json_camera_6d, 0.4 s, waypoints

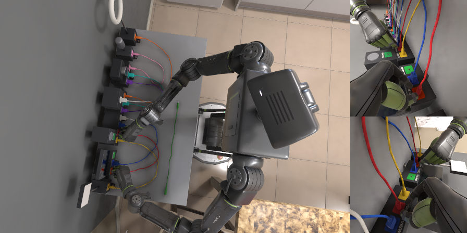R -273 83 1062, -79 -7 61, -19 97 -13, 6, tips 15 31 124, 16 60 125, 7 45 64, -11 43 57, -22 42 51. L -303 278 1035, -79 1 62, -10 98 -14, 6, tips 19 -31 125, 16 -59 125, 7 -45 63, -10 -43 56, -22 -42 50. Base. Camera 1131, 1 -14 -99
{"right": {"position": [-0.273, 0.083, 1.062], "rotation": [0.582, 0.222, 0.783, -0.191, 0.972, -0.134], "gripper": 0.006, "thumb": [0.015, 0.031, 0.124], "index": [0.016, 0.060, 0.125], "middle": [0.007, 0.045, 0.064], "ring": [-0.011, 0.043, 0.057], "little": [-0.022, 0.042, 0.051]}, "left": {"position": [-0.303, 0.278, 1.035], "rotation": [0.610, 0.178, 0.772, -0.104, 0.984, -0.144], "gripper": 0.006, "thumb": [0.019, -0.031, 0.125], "index": [0.016, -0.059, 0.125], "middle": [0.007, -0.045, 0.063], "ring": [-0.010, -0.043, 0.056], "little": [-0.022, -0.042, 0.050]}, "base": [0.000, 0.000, 0.000]}

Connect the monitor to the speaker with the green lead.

{"right": {"position": [-0.236, 0.068, 1.028], "rotation": [0.575, 0.302, 0.760, -0.310, 0.940, -0.139], "gripper": 0.007, "thumb": [0.015, 0.031, 0.124], "index": [0.015, 0.063, 0.125], "middle": [0.007, 0.042, 0.072], "ring": [-0.010, 0.039, 0.064], "little": [-0.021, 0.038, 0.058]}, "left": {"position": [-0.271, 0.282, 0.999], "rotation": [0.641, 0.089, 0.763, 0.012, 0.992, -0.126], "gripper": 0.006, "thumb": [0.016, -0.031, 0.124], "index": [0.015, -0.062, 0.125], "middle": [0.007, -0.043, 0.071], "ring": [-0.010, -0.041, 0.064], "little": [-0.021, -0.039, 0.057]}, "base": [0.000, 0.000, 0.000]}
